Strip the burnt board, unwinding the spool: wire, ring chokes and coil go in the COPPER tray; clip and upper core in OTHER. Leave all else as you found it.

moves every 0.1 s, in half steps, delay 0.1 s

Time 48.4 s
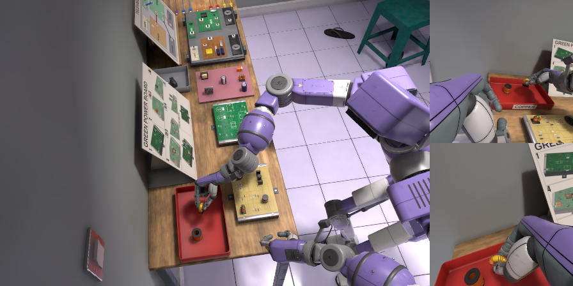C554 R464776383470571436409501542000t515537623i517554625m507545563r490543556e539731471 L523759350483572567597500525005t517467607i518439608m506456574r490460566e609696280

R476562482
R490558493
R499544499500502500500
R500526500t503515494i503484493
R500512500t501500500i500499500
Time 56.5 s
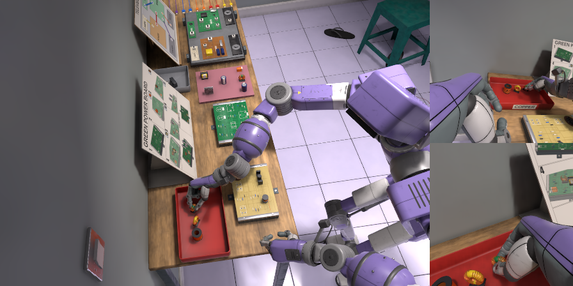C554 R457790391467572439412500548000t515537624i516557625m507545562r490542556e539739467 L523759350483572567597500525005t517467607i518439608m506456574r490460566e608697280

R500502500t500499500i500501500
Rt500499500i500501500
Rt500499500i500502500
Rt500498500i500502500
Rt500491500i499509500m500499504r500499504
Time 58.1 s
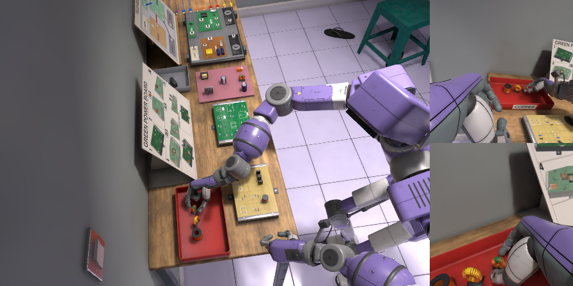C554 R458790391467572439412500548015t515526624i515568625m506543573r490540566e539739467 L523759350483572567597500525005t517467607i518439608m506456574r490460566e608697280

R513426527497488500500m500500501
R525420543496484501500t501495500i500505500e518444572
R541434558496482501500t501493500i500506500e534450591
R553448574496480501500t500494500i500506500e546466598
R560460581494480500500e560472604
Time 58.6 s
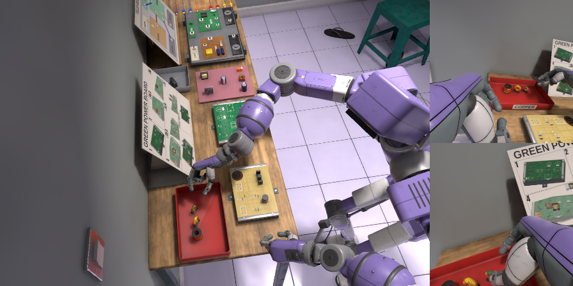C554 R465773401473570434407500537022t515521625i515572625m506543574r490540566e543729482 L523759350483572568597500525005t517467607i518439608m506456574r490460566e609697280

R563466584494480500500
R565470582497480500500
R565468582496478501500
R565468582494478500500
R562470582494480500500
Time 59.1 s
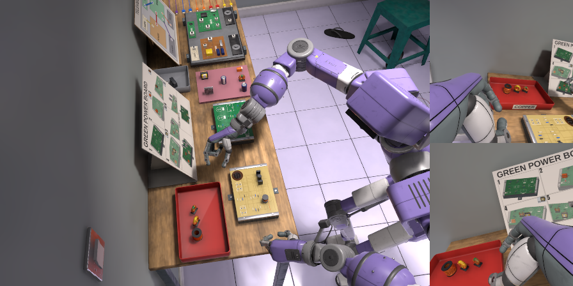C554 R481763422485567427402500520025t515519624i515574625m506543574r490540566e560723506 L523759350483572568597500525005t517467607i518439608m506456574r490460566e609696280

R558472575497482500500
R549476564497484500500
R537482545497486500500
R521490530
hold
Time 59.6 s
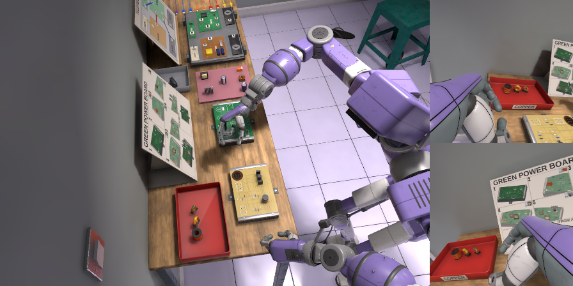C554 R494757438495564424400500507025t515519624i515574625m506543574r490540566e579720518 L523759350483572567597500525005t517467607i518439608m506456574r490460566e609697280

hold
hold
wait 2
L499498496500498500500
L497496489500496500500
L497494480500494503500
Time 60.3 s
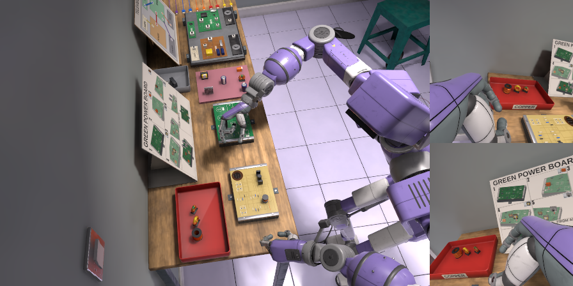C554 R494757439495564424400500506025t515519624i515574625m506543574r490540566e581720519 L523759350482572567597500525005t517467607i518439608m506456574r490460566e609696280

L497494472500492503500
L497492466500488503500
L496490462501486504500
L496490459501484504500
L497490455504482504500
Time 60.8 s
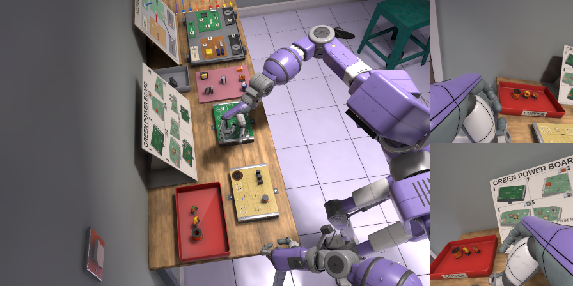C554 R494757439495564424400500506025t515519624i515574625m506543574r490540566e581720519 L522757343475571566594502533005t517467607i518439608m506456574r490460566e615699278

L499490453506482503500
L499492459507484504500
L499494462507484504500
L499496470508484503500e527544490
L497498477510486501500e520554492
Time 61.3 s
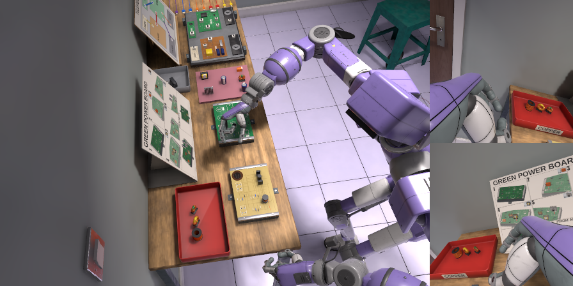C554 R494757439495564424400500506025t515519624i515574625m506543574r490540566e581720519 L521755332462566565588504547005t517467607i518439608m506456574r490460566e624707276

L494502489513488501500e514562492
L492508500513492501500e503564494
L490516513511494497500
L487530527509496492500e476578498
L487544544506498486500e459582504
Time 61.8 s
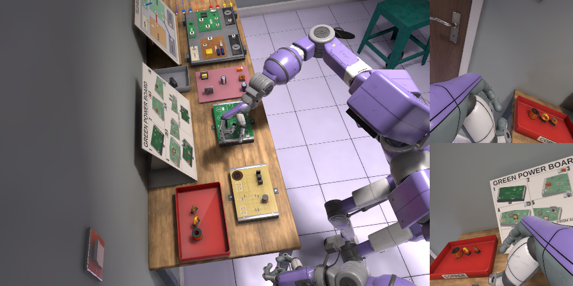C554 R494757439495564424400500506025t515519624i515574625m506543574r490540566e581720519 L519756330456559567583499555005t517467607i518439608m506456574r490460566e626722274

L484548566501504482500e439582510
L487548583497512480500e422570518
L490540595490518482500e409552525
L497532602483522483500e405538529
L502522602479524484500e401520533
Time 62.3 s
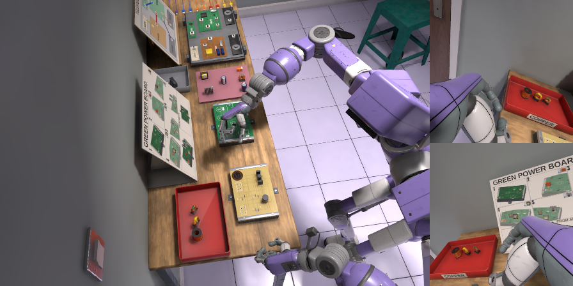C554 R494757439495564424400500507025t515519624i515574625m506543574r490540566e581720519 L516768347470565570585486550005t517467607i518439608m506456574r490460566e609741277

L508518599475528486500e399506538
L512514592469530489500e401492542
L515512581465528493500e406480545
L517508565462526496500e416470543
L515506552460524497500e422462546
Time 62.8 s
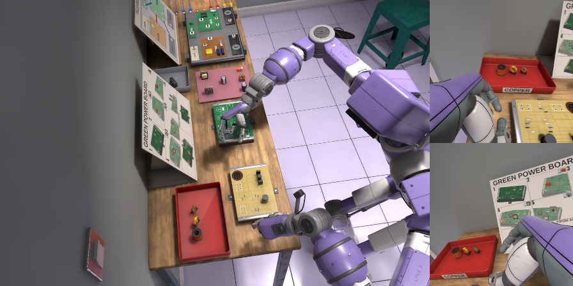C554 R494757439495564424400500507025t515519624i515574625m506543574r490540566e581720519 L519773371493583555594486533005t517467607i518439608m506456574r490460566e584741288

L515504538460522500500e433460546
L514502528460520500500e440452545
L513498518462518501500e450454541
L507498510467514501500e462458535
L506498506472510503500e469464531
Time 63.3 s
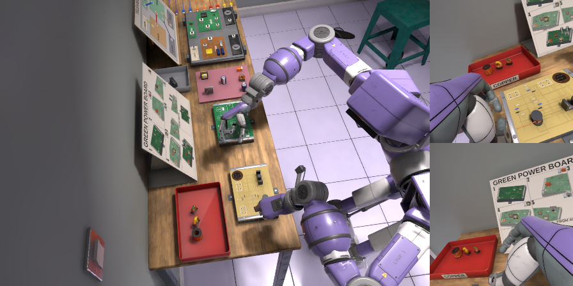C554 R494757439495564424400500507025t515519624i515574625m506543574r490540566e581720519 L523775379501597524598494518005t517467607i518439608m506456574r490460566e567731299

L504496501476508504500e477468525
L503496500480506503500
L501498499487504501500
hold
hold
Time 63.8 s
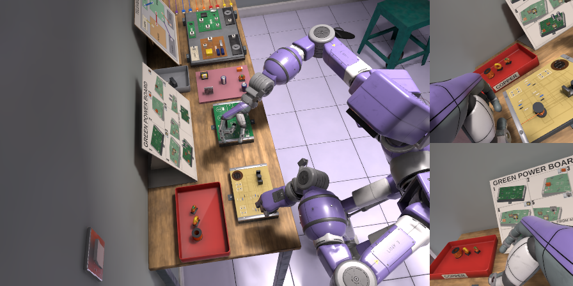C554 R494757439495564424400500506025t515519624i515574625m506543574r490540566e581720519 L524774379500600504599500511005t517467607i518439608m506456574r490460566e562724305

hold
L499516516
L497532528
R500500500 L497546537
L496550535
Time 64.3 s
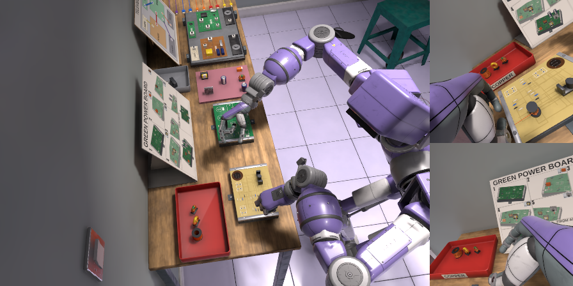C554 R494757439495564424400500507025t515519624i515574625m506543574r490540566e581720519 L524778383500600503599500511005t517467607i518439608m506456574r490460566e560726308

L497548525e486522525
L497540511
L500528503
L501516501
L500508500
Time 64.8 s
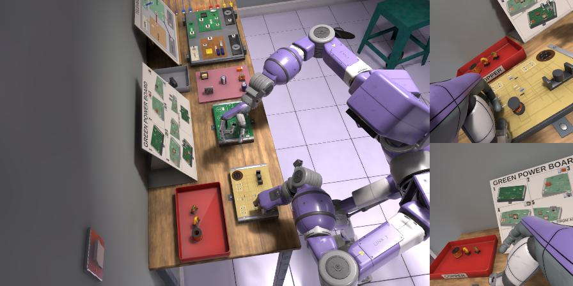C554 R494757439495564424400500507025t515519624i515574625m506543574r490540566e581720519 L524788387500600504599500511005t517467607i518439608m506456574r490460566e557731313

hold
L500500500
Lt500497500i500503500
Lt500495500i500505500
hold
Li501505500
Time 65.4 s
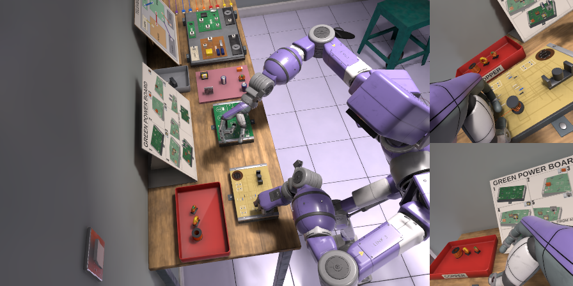C554 R494757439495564424400500507025t515519624i515574625m506543574r490540566e581720519 L524789387500600504599500511002t517465607i518441608m506456574r490460566e557732313

Li501505500
Lt500499500i501505500
Lt500498500i500504500
Lt500496500
Lt500496500
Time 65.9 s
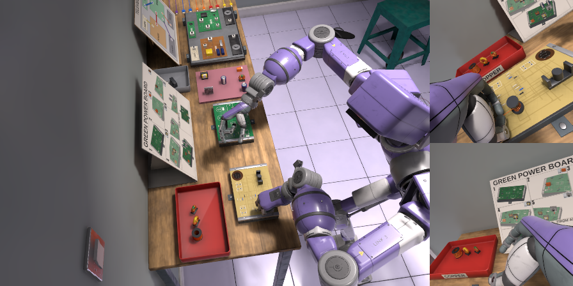C554 R494757439495564424400500507025t515519624i515574625m506543574r490540566e581720519 L524789387500600504599500511000t517462607i519448608m506456574r490460566e557732313

Lt500495499i501505498
Lt500495499
hold
Lt500498498i500503498
Lt501493495i501508494m500500498r500500498
Lt502489492i503511491m500500497r500500497
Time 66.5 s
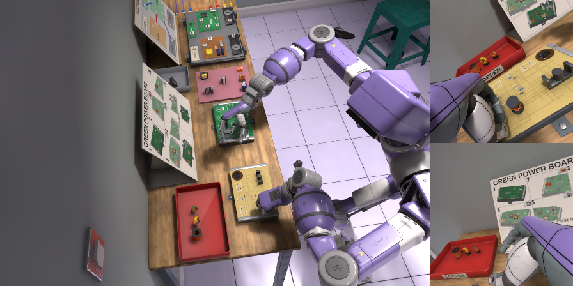C554 R494757439495564424400500506025t515519624i515574625m506543574r490540566e581720519 L524789387500600504599500511000t517459607i519449609m506456574r490460566e557732313

Lt502487492i502512491m500500497
Li499511492m500500497r500500497
Lm500500497r500500497
L500500497m500500497
L499500482499502501500m500500497r500500497
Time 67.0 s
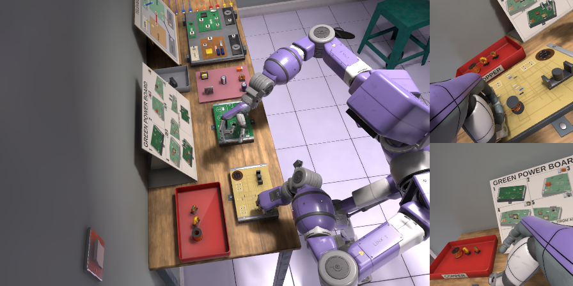C554 R494757439495564424400500506025t515519624i515574625m506543574r490540566e581720519 L523789387500600504599500511000t517458606i520449607m506456569r490460561e557732313

L497498466499504501500m500500497
L497498455500506500500m500500497r500499497
L496498450500506500500m500500497
L495498446500506500500r500499498
L492498449500506500500m500499498r499499498
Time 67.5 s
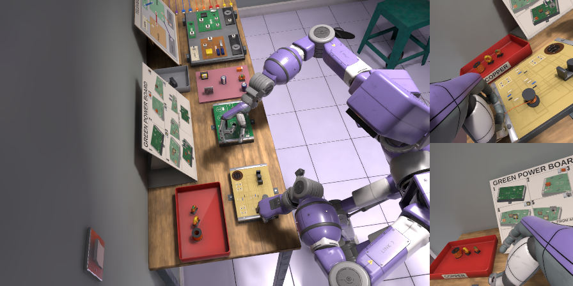C554 R494757439495564424400500506025t515519624i515574625m506543574r490540566e581720519 L523788379499600503600500507000t517458606i520449608m506456565r490459558e562731306

L489498449500504500500
L486498449500506500500r500499499
L482496450500510500500r500499500
L476496450500516500500r500499500
L473496450500518500500
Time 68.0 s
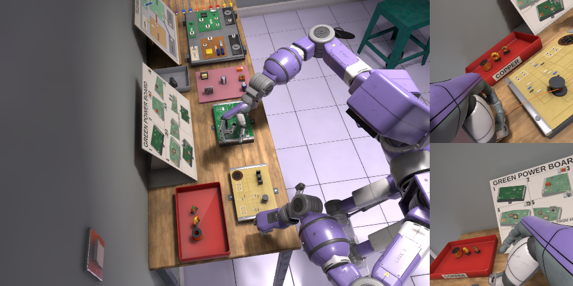C554 R494757439495564424400500506025t515519624i515574625m506543574r490540566e581720519 L520788367500600503600500499000t517458606i520449608m506455563r490457556e570729296

L471498453500518500500
L468496456500518500500
R500500500 L466496457500518500500
L463496457500520500500
L461496460500520500500
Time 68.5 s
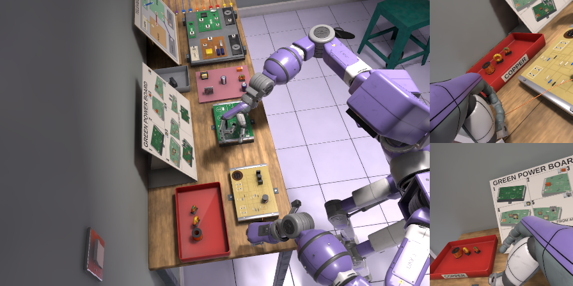C554 R494757439495564424400500507025t515519624i515574625m506543574r490540566e581720519 L512787357501600503598500482000t517458606i520449608m506455563r490457556e578727289

L459496464501518501500
L456496467501516501500e501488499
L455494472501514501500e491486506
L451494476503510500500
L451494481503508500500
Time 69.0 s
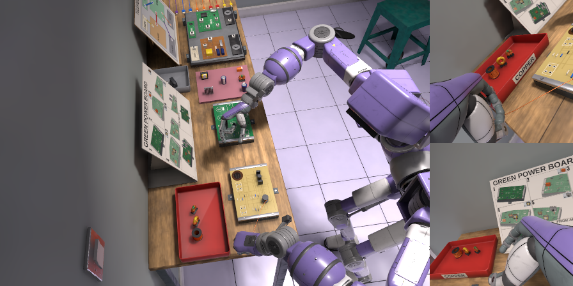C554 R495757439495564424400500507025t515519624i515574625m506543574r490540566e581720519 L502786350501600504595500468000t517458606i520449608m506455563r490457556e578724289

L448494484503508500500
L448494490503510500500
L448492493504506499500
L451488496507494499500
L455486503511480497500
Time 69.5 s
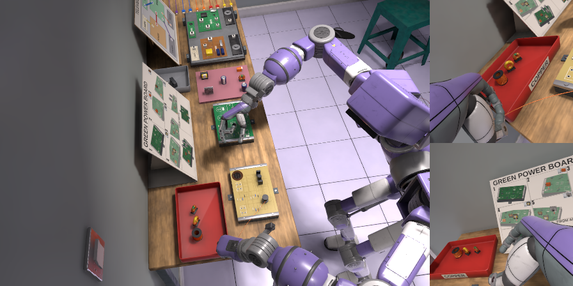C554 R494757439495564424400500507025t515519624i515574625m506543574r490540566e581720519 L489784348503600507593500462000t517458606i520449608m506455563r490457556e573724293

L455484505514470497500
L456484507517466497500
L459484510517466497500
L462486513516466499500
L469488514510464499500
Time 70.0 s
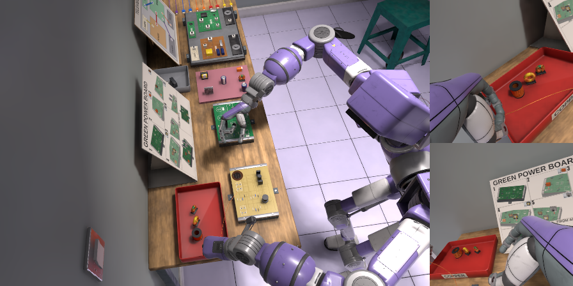C554 R494757439495564424400500507025t515519624i515574625m506543574r490540566e581720519 L478780350502598521599500488000t517458606i520449608m506455563r490457556e567725299

L477492514506464500500
L484494515503464500500e483484520
L487496515503466500500
L491498511501478501500
hold
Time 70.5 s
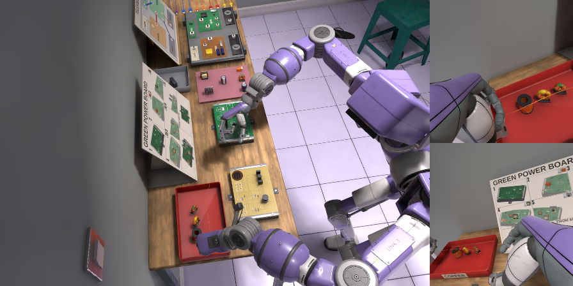C554 R494757439495564424400500507025t515519624i515574625m506543574r490540566e581720519 L473779354495597526598500518000t517458606i520449608m506455563r490457556e562722304

hold
hold
hold
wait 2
L500510500493500499500
L500520500486502497500
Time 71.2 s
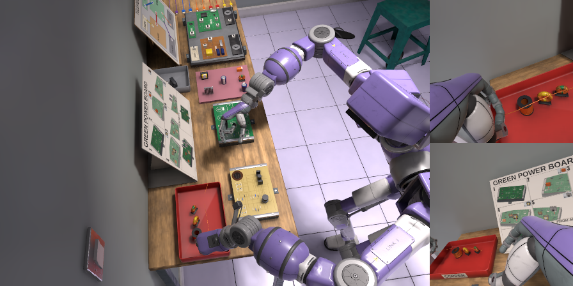C554 R494757439495564424400500506025t515519624i515574625m506543574r490540566e581720519 L473779354494597525598500520000t517458606i520449608m506455563r490457556e562722305

L499526501484502496500
L500528500484502496500
L499530501483502497500
L499532501482500499500
L501534501480500497500
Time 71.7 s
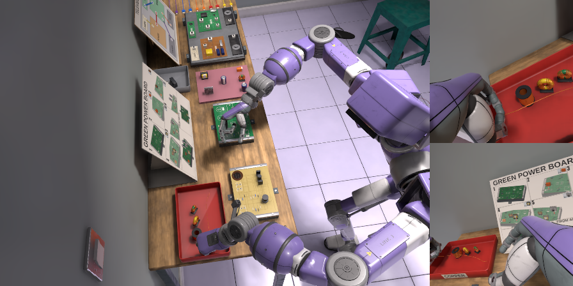C554 R494757439495564424400500507025t515519624i515574625m506543574r490540566e581720519 L473786354498599511598500518000t517458606i520449608m506455563r490457556e559723309

L500532500480500497500
L499532501482500496500
L499528501486500497500
L501518501490500499500
hold
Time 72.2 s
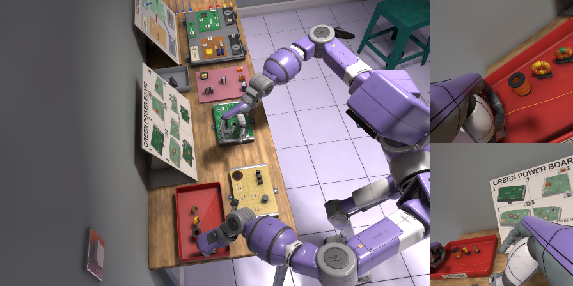C554 R494757439495564424400500507025t515519624i515574625m506543574r490540566e581720519 L473794353501600496598500518000t517458606i520449608m506455563r490457556e555725315

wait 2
Lt502490493i501510493r500500501
Lt501497497i500502497m500501504r500502504
Lt501506500i499492500m500500506r500503507
Lt501509501i499489501m500502508r500501506
Lt501510501i498489501m500500507r500501506
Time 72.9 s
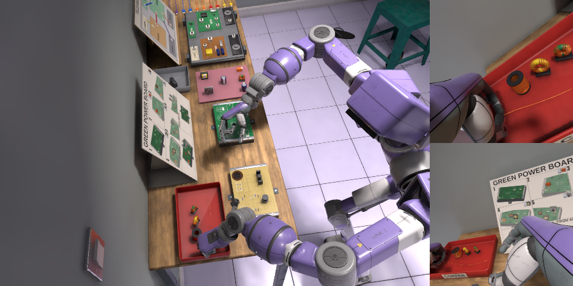C554 R494757439495564424400500506025t515519624i515574625m506543574r490540566e581720519 L473794353501600495598500518000t517459605i520448607m506456566r490459560e555725316

Lt500506500i499494500m500500505r500500504
Li499498500
hold
L500488500i500501500m500500501
L500466500
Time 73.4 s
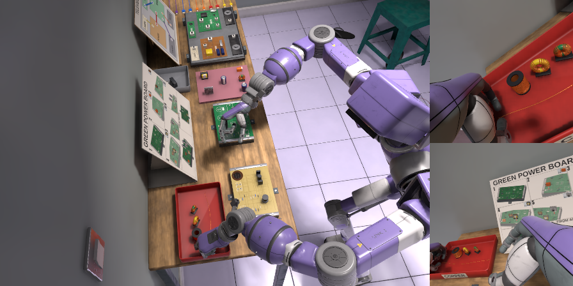C554 R494757439495564424400500506025t515519624i515574625m506543574r490540566e581720519 L473794353501600495598500518006t518468606i518438608m506456574r490460566e555725316

L499446499504498501500t500503500i500498500
L501440499513494504500
L506436494521492507500
L513438490528488509500
L523442486532486510500t499505501i499495500
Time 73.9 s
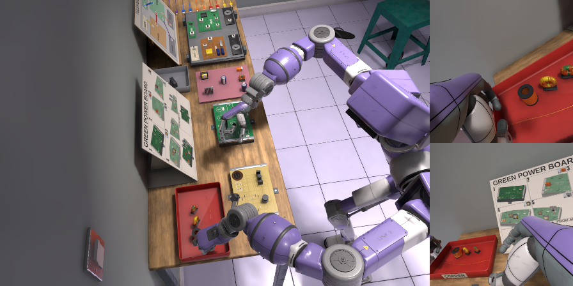C554 R494757439495564424400500506025t515519624i515574625m506543574r490540566e581720519 L473782353498600503598502522010t518471606i518436608m506456574r490459566e557720311

L533452485534486511500t499511502i498489500
L541456482537486511500t498512501i498488500
L550464479535486510500
L554472478534486509500
L555476476534486511500t500501499e570508442
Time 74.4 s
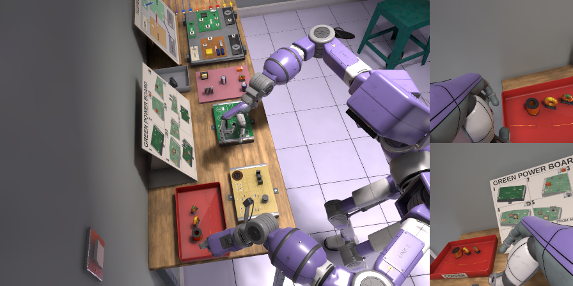C554 R494757439495564424400500506025t515519624i515574625m506543574r490540566e581720519 L482769350486594531594503535027t516482607i516424608m506456574r490459566e570719295

Re501494499 L551480478532488510500e567508451
L545482480528490509500e565508458
Re500496497 L531486489520494506500
L514496494
hold
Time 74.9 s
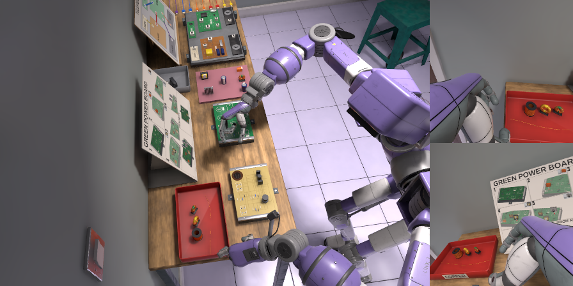C554 R494756439495564424400500506025t515519624i515574625m506543574r490540566e581719519 L493763346474581552590501544029t516483607i516423608m506456574r490459566e586722284

L500496500500500500500
hold
L500502500
hold
hold
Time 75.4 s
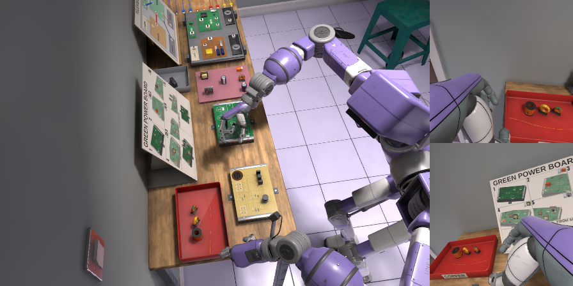C554 R494757439495564424400500507025t515519624i515574625m506543574r490540566e581720519 L494763346474581553589500545029t516483607i516423608m506456574r490459566e587722283

hold
hold
hold
hold
hold
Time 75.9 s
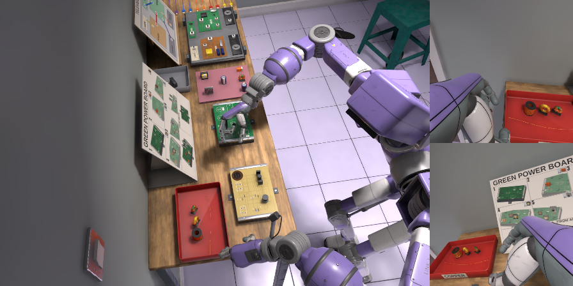C554 R494757439495564424400500507025t515519624i515574625m506543574r490540566e581720519 L494763346474581552590500545029t516483607i516423608m506456574r490459566e587722283

hold
hold
hold
hold
hold
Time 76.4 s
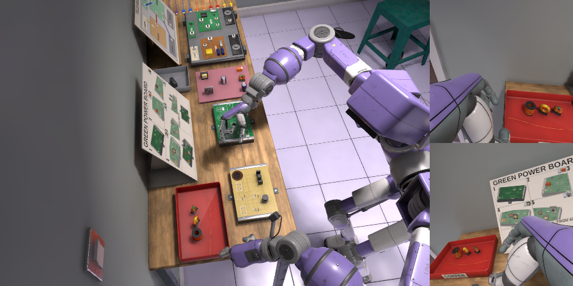C554 R494757439495564424400500507025t515519624i515574625m506543574r490540566e581720519 L494763346474581552590500545029t516483607i516423608m506456574r490459566e587722283

done
